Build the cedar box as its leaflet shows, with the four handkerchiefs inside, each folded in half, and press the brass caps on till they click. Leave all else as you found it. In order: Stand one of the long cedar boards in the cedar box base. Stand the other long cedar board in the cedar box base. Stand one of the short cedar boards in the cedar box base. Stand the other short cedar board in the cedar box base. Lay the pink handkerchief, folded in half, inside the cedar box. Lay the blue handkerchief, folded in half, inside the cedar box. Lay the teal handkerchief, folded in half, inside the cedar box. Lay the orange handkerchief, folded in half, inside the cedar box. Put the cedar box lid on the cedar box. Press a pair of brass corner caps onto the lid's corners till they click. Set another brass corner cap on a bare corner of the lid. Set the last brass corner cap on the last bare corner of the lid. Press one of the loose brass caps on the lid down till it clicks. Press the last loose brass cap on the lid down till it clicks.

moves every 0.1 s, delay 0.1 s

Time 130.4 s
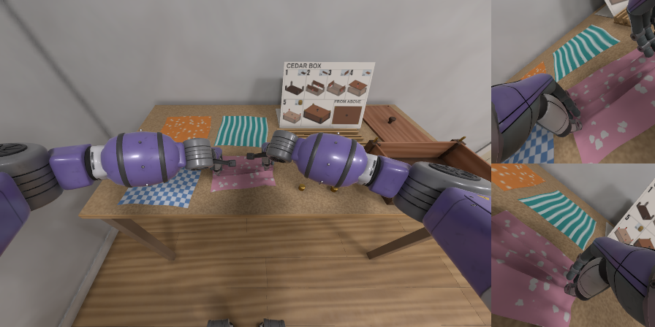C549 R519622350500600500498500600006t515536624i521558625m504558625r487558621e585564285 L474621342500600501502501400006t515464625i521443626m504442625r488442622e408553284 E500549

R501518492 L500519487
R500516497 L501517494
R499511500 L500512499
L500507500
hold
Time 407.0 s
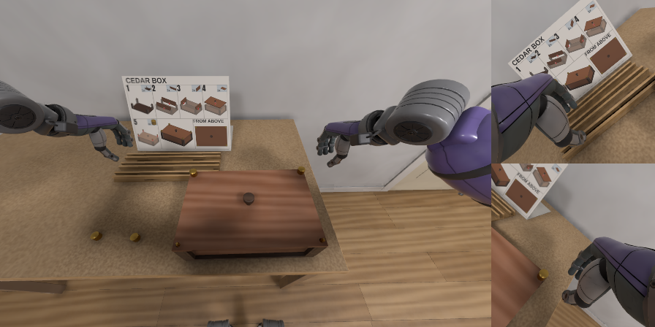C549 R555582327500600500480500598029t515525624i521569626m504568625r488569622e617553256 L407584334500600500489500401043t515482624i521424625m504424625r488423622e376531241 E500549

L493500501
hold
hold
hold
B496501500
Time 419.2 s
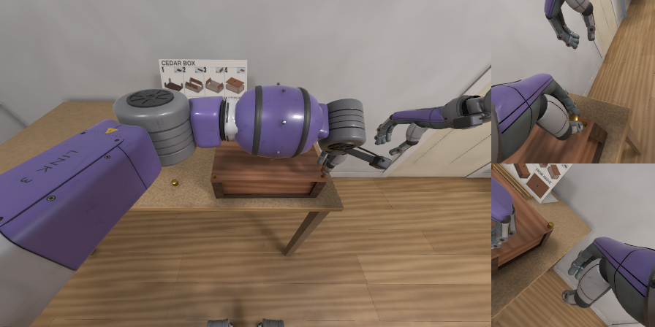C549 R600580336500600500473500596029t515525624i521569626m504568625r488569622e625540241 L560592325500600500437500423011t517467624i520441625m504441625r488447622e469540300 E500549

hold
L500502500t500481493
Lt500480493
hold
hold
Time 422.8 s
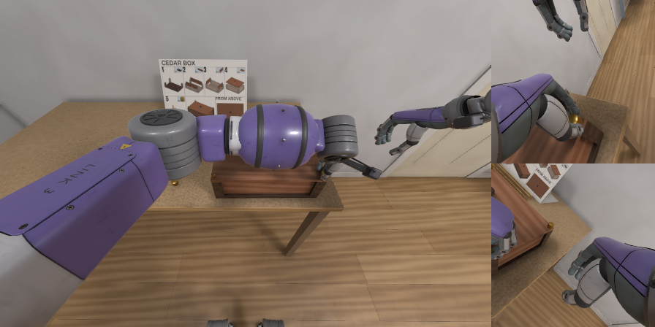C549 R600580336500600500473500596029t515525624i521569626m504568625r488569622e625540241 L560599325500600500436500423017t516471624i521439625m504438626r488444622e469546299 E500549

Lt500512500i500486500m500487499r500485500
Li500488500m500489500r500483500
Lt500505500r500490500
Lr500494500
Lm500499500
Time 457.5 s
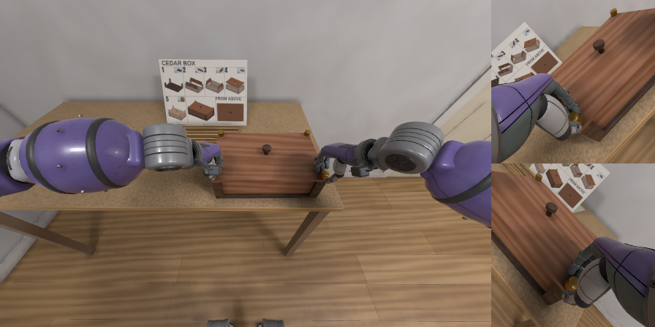C549 R559599325500600500468500595029t515525624i521569625m504569625r488569622e620551248 L477598324500600500475500403011t514466623i523440625m503440625r488445622e398545278 E500549

L500503500t505475490
L500503500
hold
L500501500
hold
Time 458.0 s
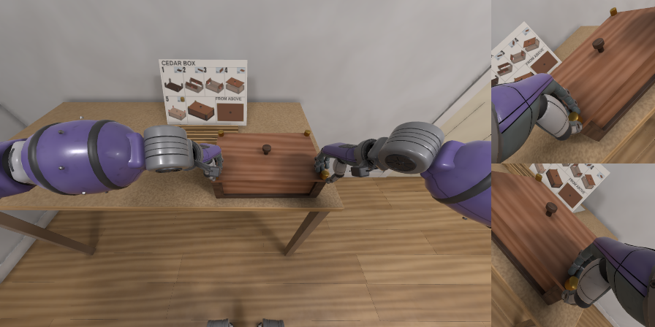C549 R559599325500600500468500595029t515525624i521569625m504569625r488569622e620551248 L477599324500600500475500403011t515466624i523440625m503441625r488445622e398545278 E500549

hold
Lt502487496i498508497m501506498
Lt500501500i500501500m500501500
Li500499500m500499500r500499500
Lt500501500i500498500m500498500r500498500
Lt500501500i500498500m500497500r500497500
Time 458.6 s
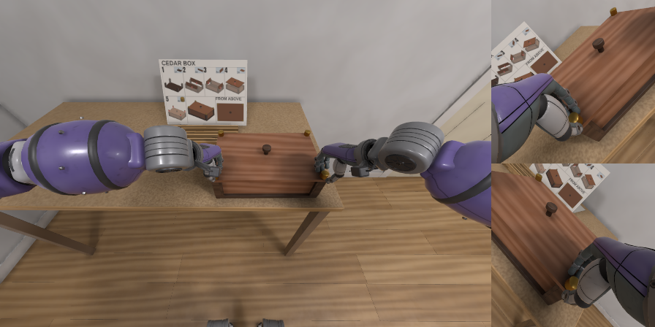C549 R559599325500600500468500595029t515525624i521569625m504569625r488569622e620551248 L477599324500600500475500403015t515469624i523438625m503439625r488444622e398545278 E500549

Lt500502500i500498500m500497500r500496500
Lt500507500i500493500m500491500r500492500
Lt500506500i499494500m501493500r500492500
Lt500504500m501496500r500491500
Li499499500
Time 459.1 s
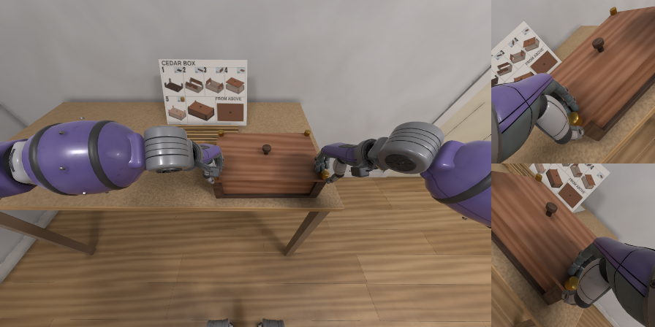C549 R559599325500600500468500595029t515525624i521569625m504569625r488569622e620551248 L477599324500600500475500403029t515475624i522431625m504431626r488434622e398545278 E500549

hold
hold
hold
R500498500 L500497500
R500495500 L500494500
R500491500 L500490500
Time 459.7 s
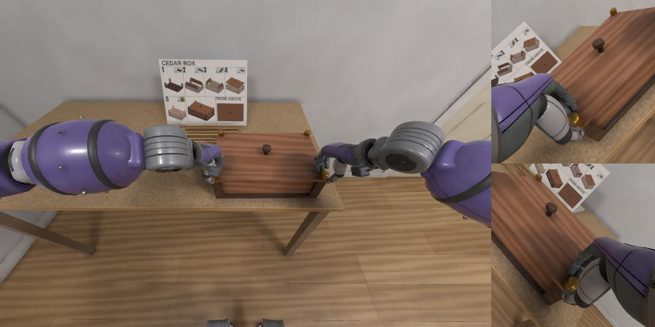C549 R559597325500600500468500595029t515525624i521569625m504569625r488569622e620551248 L477597324500600500475500403030t515476624i521431625m504431626r488431622e398545278 E500549

R500489500501500500500 L499488500
R501489500503500501500 L499489499503502499500
R502490499505499502500 L499491499507505498500
R502492498509499503500 L498494498510506496500
R503494497512499504500 L497495498511507496500
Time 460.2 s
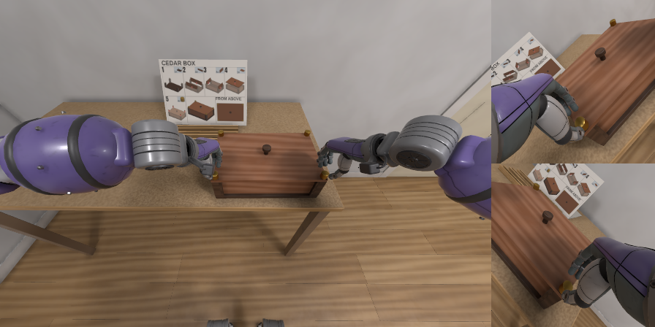C549 R560592325496599510467489594029t515525624i521569625m504569625r488569622e622547245 L476592323504599511469512406030t515476624i521431625m504431626r488431622e394544274 E500549

R503496497512499504500 L497495498512507496500
R503496498512498504500 L498496498511507496500
R502497499510498504500 L498497498509506496500
R501498498507499503500 L499498499507504497500
L499499500
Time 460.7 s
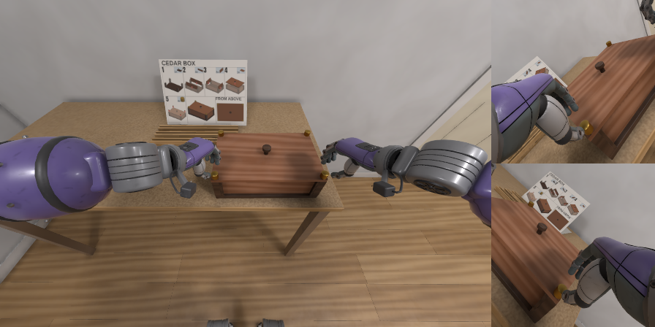C549 R560591324490596526466472590029t515525624i521569625m504569625r488569622e626540236 L475590323511596526461528412030t515476624i521431625m504431626r488431622e388545266 E500549

L500500500501501500500
R501500500500500500500 L500500500e498497500
Le499496501
R500500500
hold
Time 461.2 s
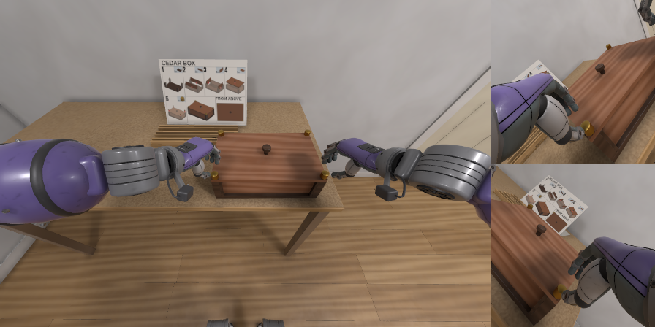C549 R561590324490596527466471590029t515525624i521569625m504569625r488569622e626539236 L475590323512596527460529413030t515476624i521431625m504431626r488431622e388544266 E500549

hold
Lt515493500i500489501m500495501r500499500
Lt539476493i502464497m499474504r499488502
Lt549457478i504445486m500443496r498466501
Lt535444462i505442473m500432482r496442488
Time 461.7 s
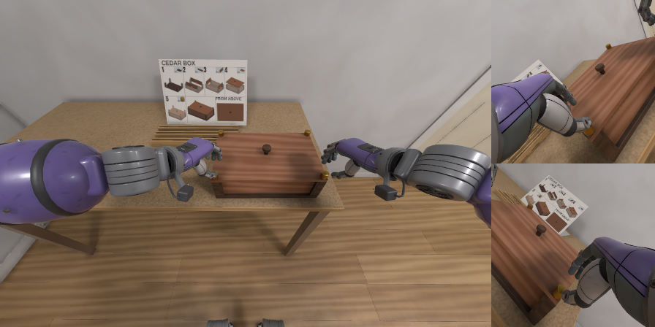C549 R560590324490596527466471590029t515525624i521569625m504569625r488569622e626539236 L475590323512596527460529413040t554454618i523395623m503401630r487415624e388544266 E500549

Lt502442456i503465478m501448475r496446479
Lt486461470i501486488m501478484r498467481
Lt489483486i500495495m500492492r499487490
Lt496498499i497508508m500504503r500494495
Lt499514509i491537524m499540519r501521512
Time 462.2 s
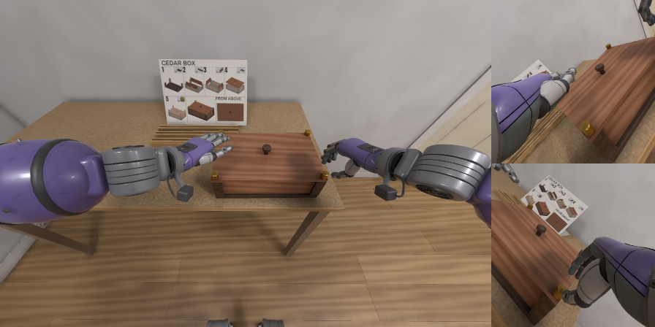C549 R560590324490596527466471590029t515525624i521569625m504569625r488569622e626539236 L475590323512596527460529413026t558398574i526361602m504352607r483360603e388544266 E500549

Lt491528514i491570527m500588505r504568514
Lt479541509i495577513m502592468r506594481
Lt469542497i499552501m503558450r505569453
Lt476531492i501522497m502518464r503530455
Lt486517494i500505499r501505479
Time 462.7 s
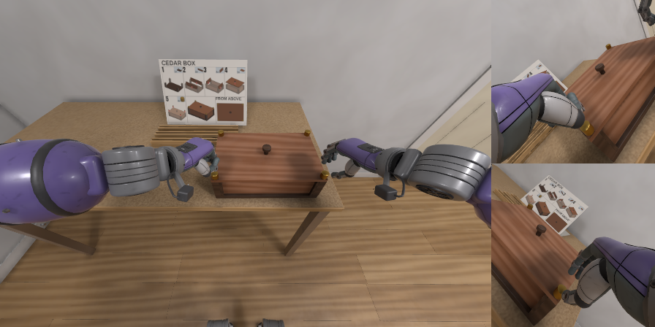C549 R560590324490596527466471590029t515525624i521569625m504569625r488569622e626539236 L475590323512596527460529413000t527449583i517446626m506456578r489459575e388544266 E500549

Li500502499r501501493
Ri500501501 Lt498503499i500505499m500500499r500500496
Rt515507500i501512501m500505502r500501500
Rt539524493i502538497m500522504r499512502 Lt499501500i501504499
Rt549543478i504560482m500554497r497540499 Li500501500
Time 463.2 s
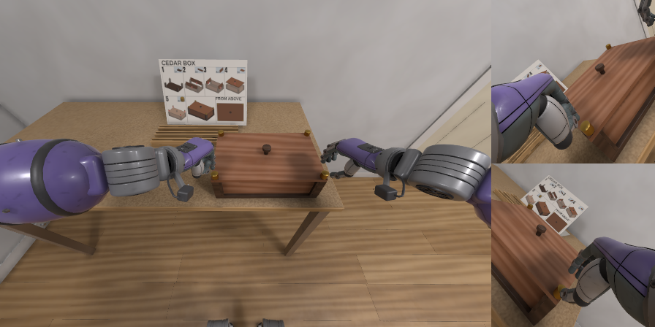C549 R560590324490596527466471590034t533532624i522585626m504577628r487573622e626539236 L475590323512596527460529413000t521456580i517452625m506456575r490460567e388544266 E500549

Rt535556462i504555474m501568482r496555490
Rt502558456i503533478m501555476r496558474
Rt489537471i502514487m501526483
Rt488516489m500510491r500510492
Rt495500501i497491509m500498502r500499501
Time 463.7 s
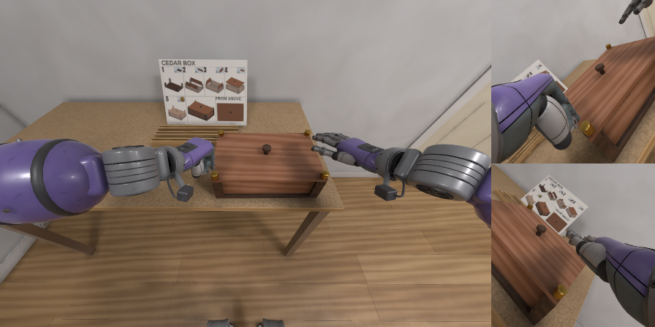C549 R560590324490596527466471590029t560602575i527641599m504650606r483640602e626539236 L475590323512596527460529413000t521456580i517452625m506456575r490460567e388544266 E500549

Rt497487509i491461526m499462519r501476516
Rt489473513i491429528m500412507r504427512
Rt475462508i495423514m502407469r507406476
Rt463458495i499449501m502440452r506432449
Rt470459494i501474496r503475455
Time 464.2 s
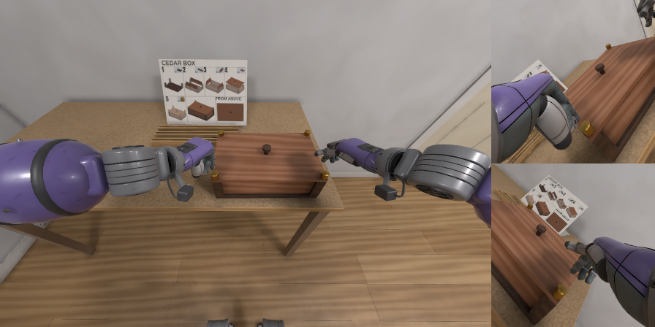C549 R560590324490596527466471590000t552587590i516563628m506547589r489543587e626539236 L475590323512596527460529413000t521456580i517452625m506456575r490460567e388544266 E500549

Rt473460492i500488497
Rt472458490i500491498r500500494
Rt473458490i499493498m501499498
Rt475459490i498493498m501499498 L500501500
Rt475460491m500500498 L500503500
Rt476459490i497493498m500500498 L500505500
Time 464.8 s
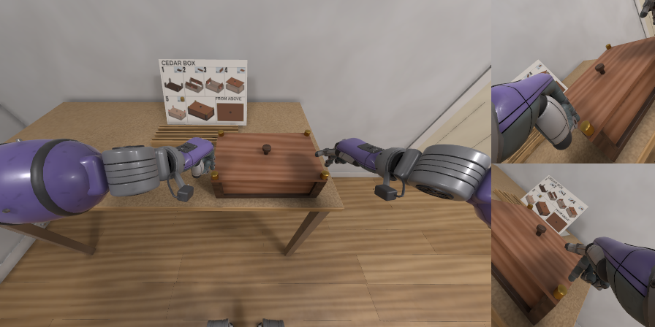C549 R560590324490596527466471590000t551587592i515559627m507543576r490540566e626539236 L475590323512596527460529413000t521456580i517452625m506456575r490460567e388545266 E500549

Rt487455483i497495498 L500505500
Rt494468494i497498499m500500499 L500506499
Rt497490498 L500506499
Rt499496499i497498499 L499504500
Rt499498500i498498499 L499503500
